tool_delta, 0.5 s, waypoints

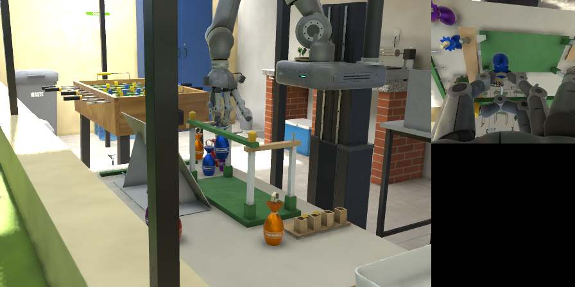R 24 295 1608, 4 100 -7, 49 -8 -87, 21, tips 0 -27 177, 30 126 156, 0 17 180, -30 -25 119. Base. Camera 551, 0 23 97, 100 -1 0

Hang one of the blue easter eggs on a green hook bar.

R460502504500500500485t500510497i500502498m500486495r500500500 B500500500
